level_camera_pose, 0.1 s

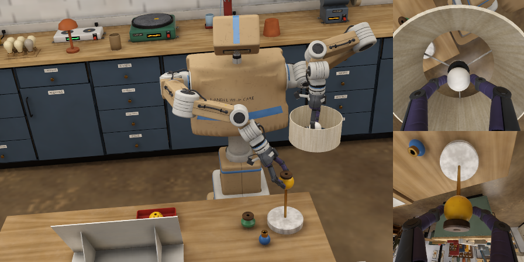R 254 1120 1508, 52 83 -21, 37 0 93, 50, tips 0 -34 146, 0 33 146. L 395 997 1685, -1 100 0, 38 0 92, 40, tips 0 29 146, 0 -28 147. Base. Camera 1328, -4 51 86, 100 7 0
R564780627552583479537500593050t500500500i500500500 L599749671499600500538500592040t500500500i500500500 B500500500

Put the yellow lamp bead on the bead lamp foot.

R564786627553583479537500593035t500514497i500481495 L599749671500600500539500592025t500482495i500526491
